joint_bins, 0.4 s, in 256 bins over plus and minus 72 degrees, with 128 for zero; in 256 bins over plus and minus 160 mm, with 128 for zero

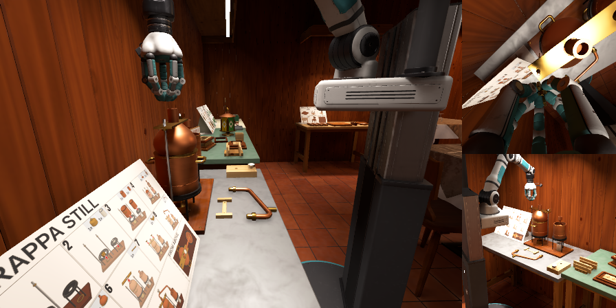R joints -35 33 86 0 60 -164, 557 347 430, 2 1 -100, -95 -32 -2, 11, tips 0 -13 147, 20 -6 146, 10 14 147, -6 8 147, -8 -4 146. Torso joints 842. Base. Camera 189 844 425, 33 -91 -26, -94 -34 -2

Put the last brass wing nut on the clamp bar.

129 133 122 128 130 127 1 128 128 128 128 128 128 128 128 128 128 128 128 128 128 128 128 128 128 128
